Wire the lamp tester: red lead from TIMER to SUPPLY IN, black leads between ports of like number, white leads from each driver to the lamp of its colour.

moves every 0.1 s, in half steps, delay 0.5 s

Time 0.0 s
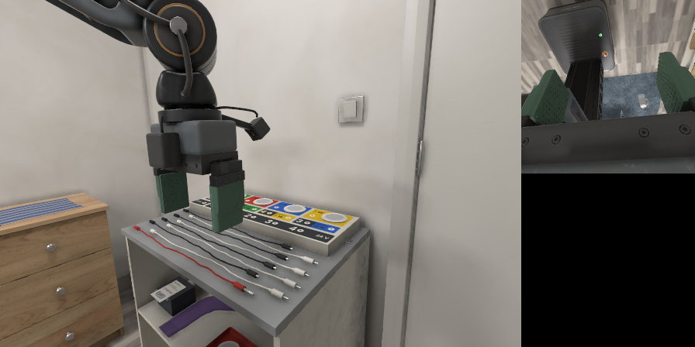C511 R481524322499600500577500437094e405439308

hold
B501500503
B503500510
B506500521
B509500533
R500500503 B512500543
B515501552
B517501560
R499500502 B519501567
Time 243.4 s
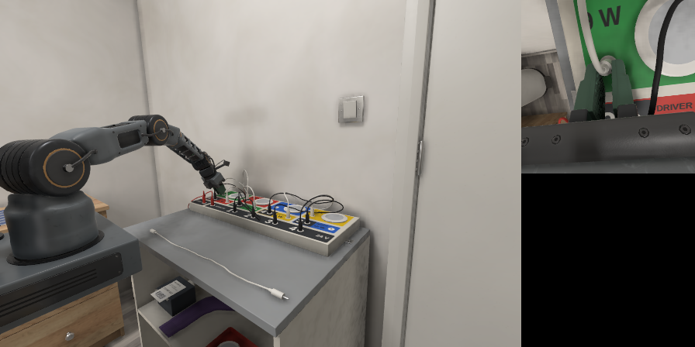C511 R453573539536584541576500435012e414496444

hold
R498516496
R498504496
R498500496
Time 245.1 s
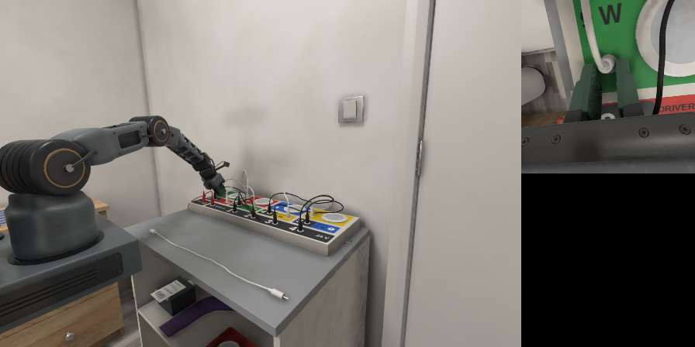C511 R452574539535585540576499435019e414496445

R498498499
R498498499499500502500
hold
R500500500500500500481
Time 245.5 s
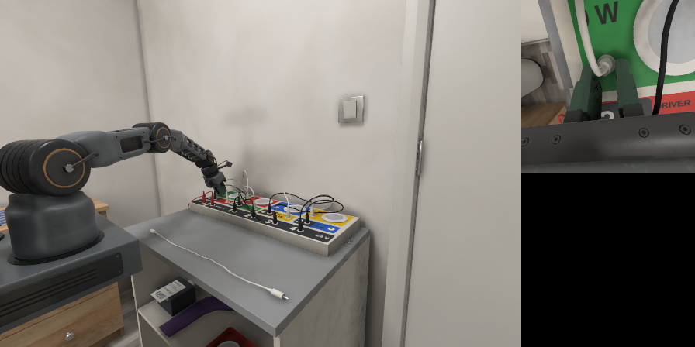C511 R453574539529591531575499434019e415501445

hold
hold
hold
hold
R500500500
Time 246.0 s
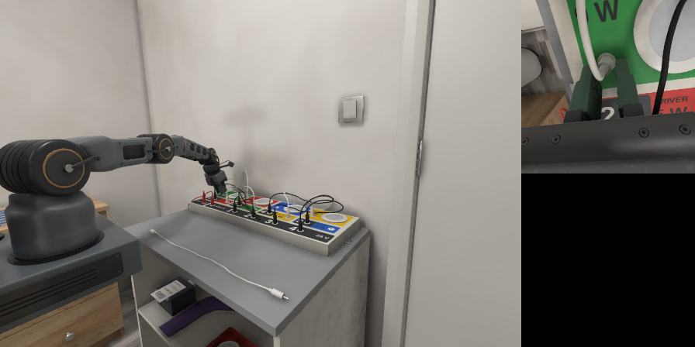C511 R453573539524593527575499434019e416510446

hold
hold
hold
hold
R500508500
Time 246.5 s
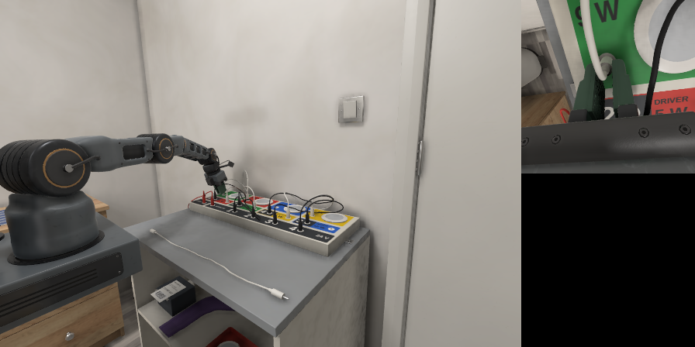C511 R453573539525593527575499434012e416510446

R500516500
R500526500
R500532500
R500532497
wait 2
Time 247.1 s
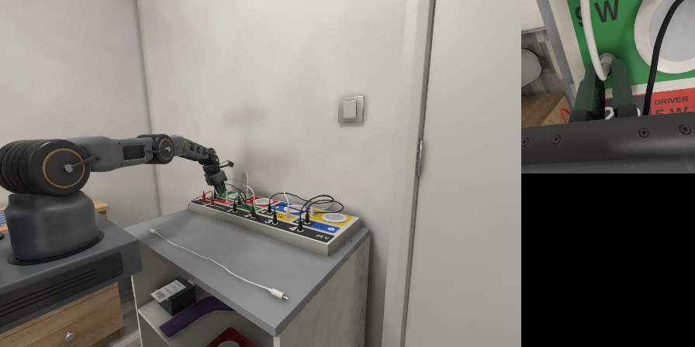C511 R453573539525593527575499434012e416510446

R500514497
R500500497
R500496497
hold
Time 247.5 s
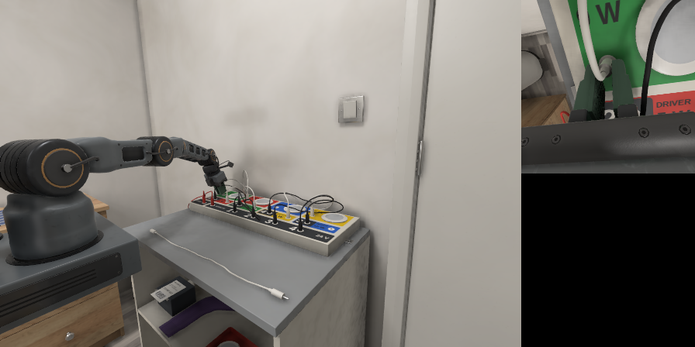C511 R453574539526592529575499434012e416512446

R500496497
hold
hold
R500496497499500502510
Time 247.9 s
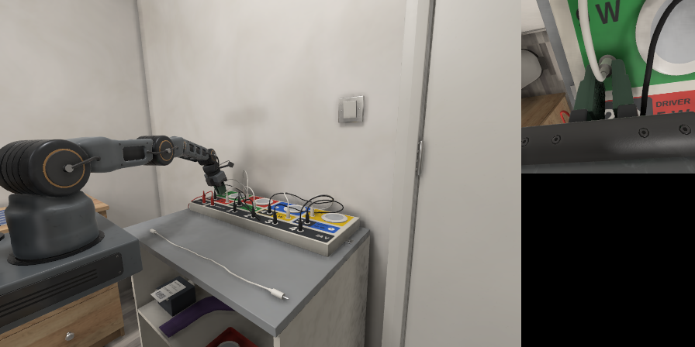C511 R453574539525593527575499434012e416511446

hold
hold
hold
hold
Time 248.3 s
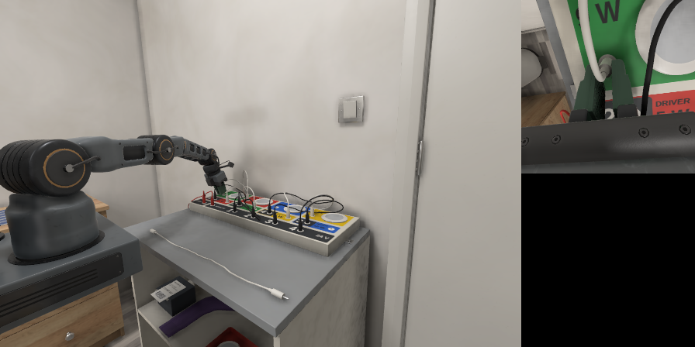C511 R453574539525593527575499434012e416511446

hold
R498498499
R493482493
R486460485
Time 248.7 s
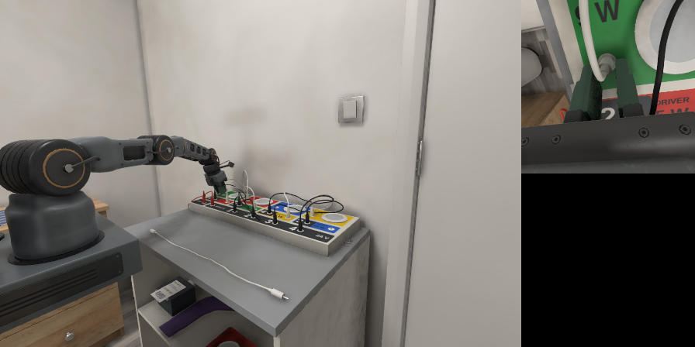C511 R453573539524593527575500434022e416511446

R482428477500498500500
R482410477498498499500
R491404479493494500500
R498416479488490499500
R508436471483486500500
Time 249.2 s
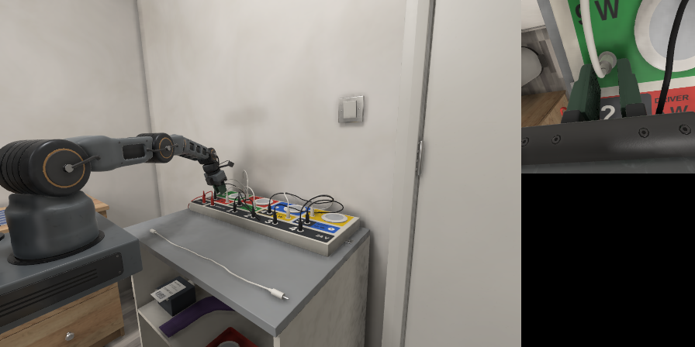C511 R452572538524593527575500434022e416507446

R513458462478484499500
R516480450477482498500
R520494438475480497500
R525500424475480497500
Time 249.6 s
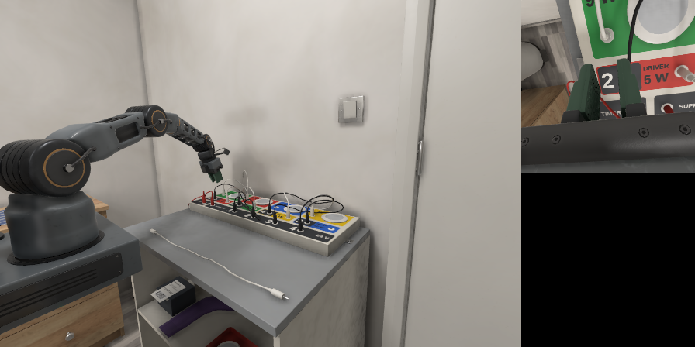C511 R449555534524594526577498436022e414487442

R529500415474480498500
R535500404474480498500
R536500395474480498504
R538500389475480497500
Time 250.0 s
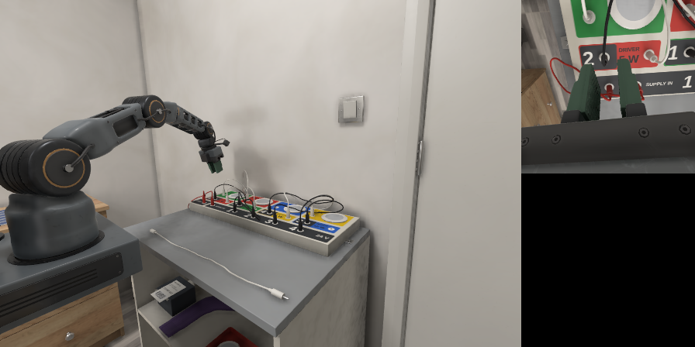C511 R451545526522596515583489446022e415481439

R539500388475480497500
R539500388474480498500
R539500388474480498500
R539500388474480498500
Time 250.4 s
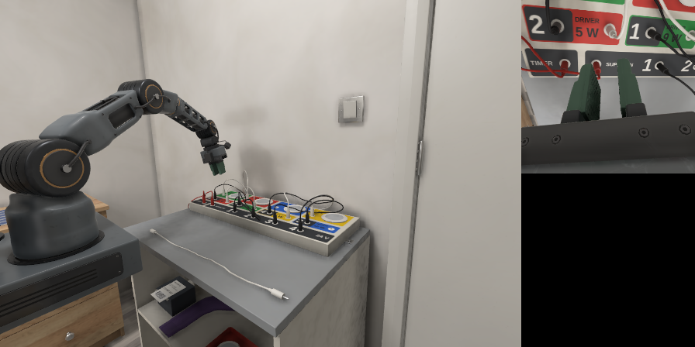C511 R457545508523597501590479462022e417470433

R540500386475480497500
R540498386474480496500
R540498386472478497500
R541498389474480498500
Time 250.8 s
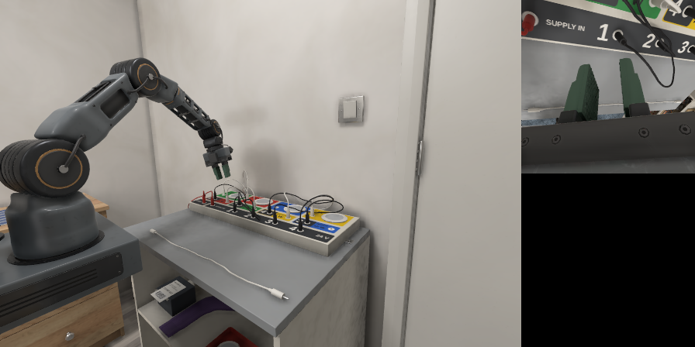C511 R465545485525596487594473480026e419460423

R541500389475480497500
R541498389475480497500
R541498389475480497500
R542498387475480497500
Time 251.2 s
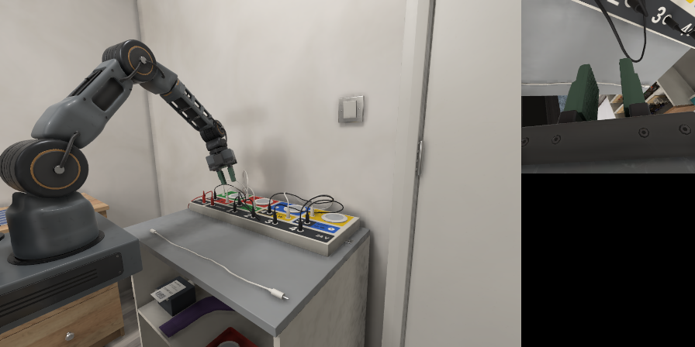C511 R473545461529592474595470500026e421453414

R542498387472480497500
R541496389472480497500
R542498390475478497500
R542498390475478497500
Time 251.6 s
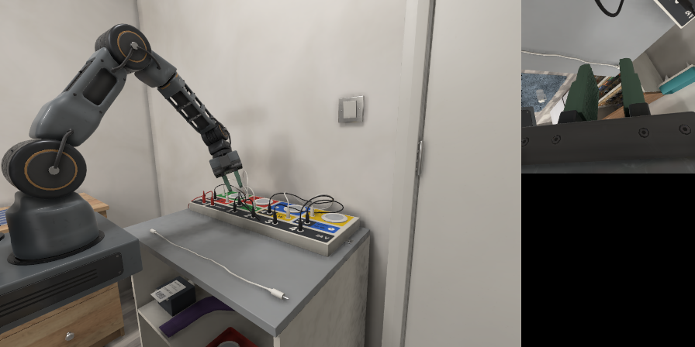C511 R481545438535586463593470520026e422448405

R542498390475480497500
R540496393475480497500
R538496399475480497500
R536498410474480496500
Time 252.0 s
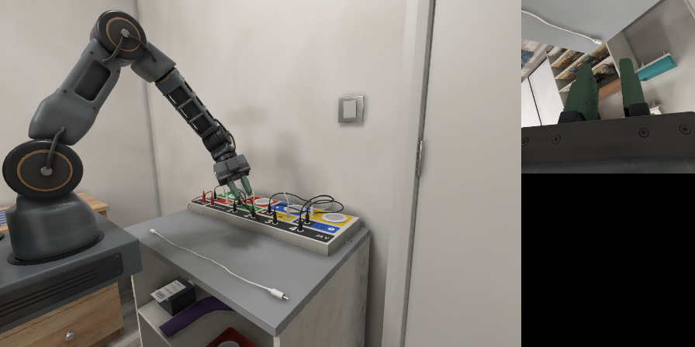C511 R490544414542578453589475539026e424445398

R532504422475478497500
R526524433475480497500
R524548443478482496500
R519580457481484499500
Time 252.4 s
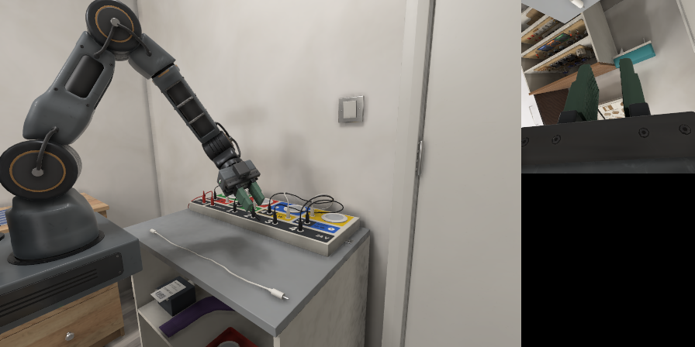C511 R498544391551568448581482556026e426444390

R513600468486488499500
R510608480491492499500
R507602490
R502578497498498499500
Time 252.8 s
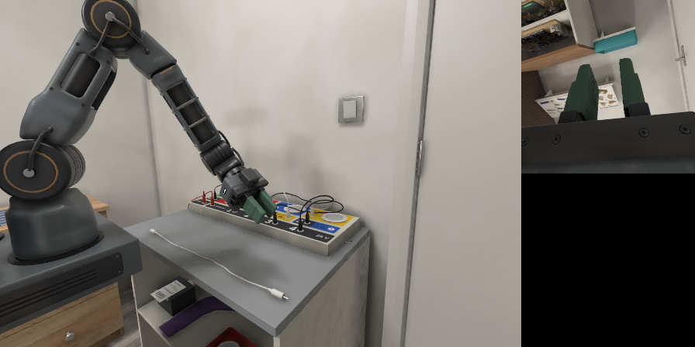C511 R504545374560558445571492570026e431445385

R498552499
R499524502
hold
R500500500
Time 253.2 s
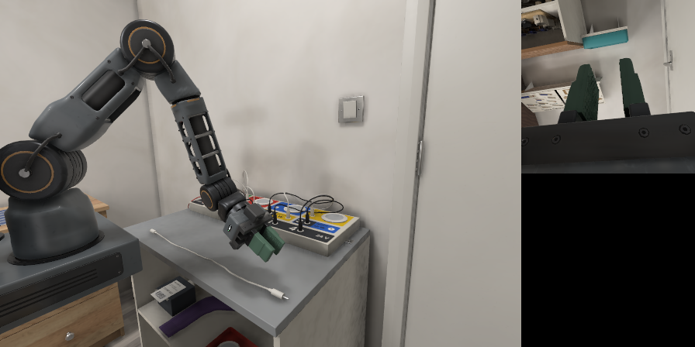C511 R508564367566551445565499576026e448458387

hold
R500500500500500500496
R502506501
R502514504
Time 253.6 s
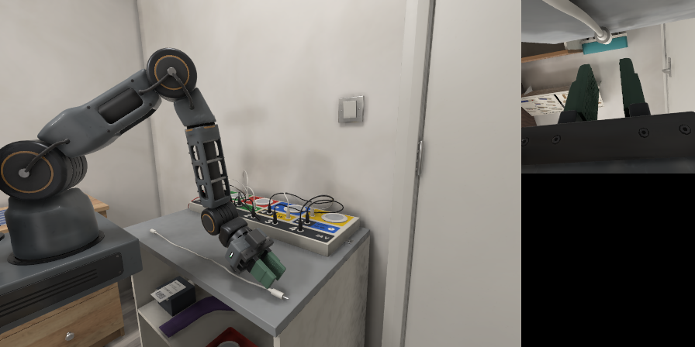C511 R508576366567550445564500577026e456468389

R500522503
R500528500
R500526500
R502518501
R500510500
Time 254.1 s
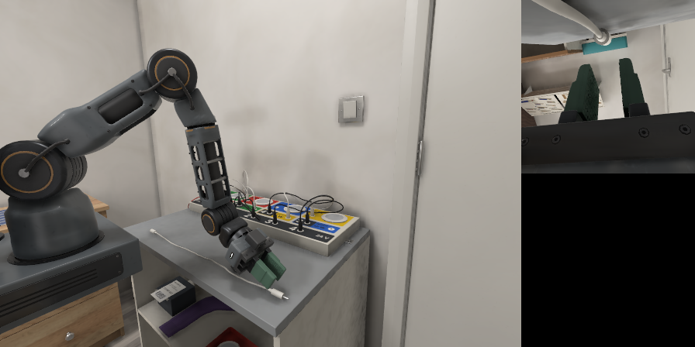C511 R508576366567550445564500577022e456469389

hold
hold
R500502500500502500479
hold
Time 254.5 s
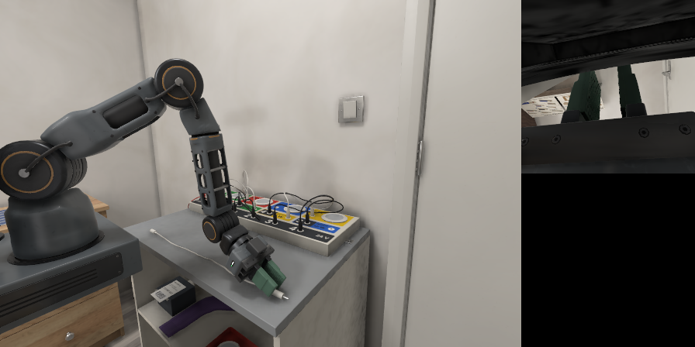C511 R508582367567550445564500577022e459473390

hold
hold
hold
hold
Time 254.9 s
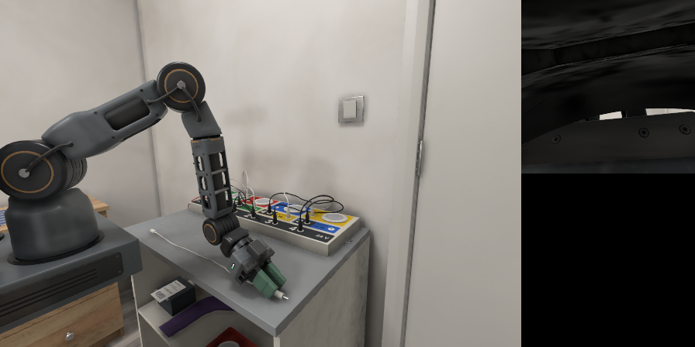C511 R508583367567550445564500577022e460474390

hold
hold
R499480502
R496454505
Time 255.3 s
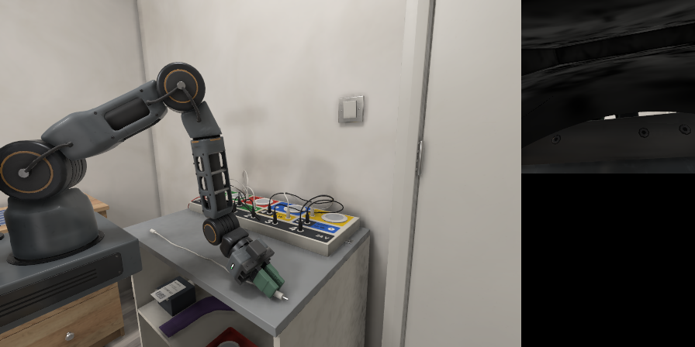C511 R508583367566550444565500576012e460474390

R493426507
R494414508503502502500
R502420511510506503500
R509432514516510505500
R514440518524514508500
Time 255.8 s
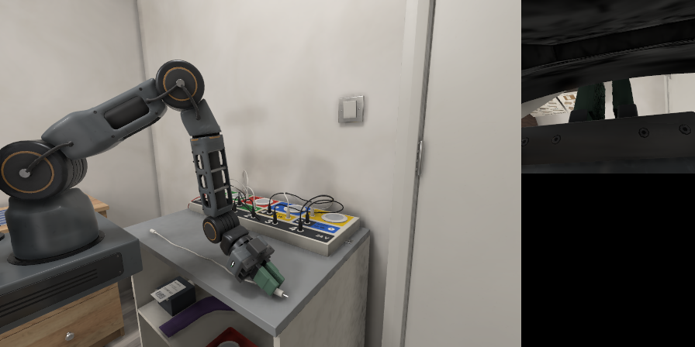C511 R508580367566550444564500576012e459473390

R520438524530516509500
R525438530532516511500
R530442537532518511500
R534456542533518509500
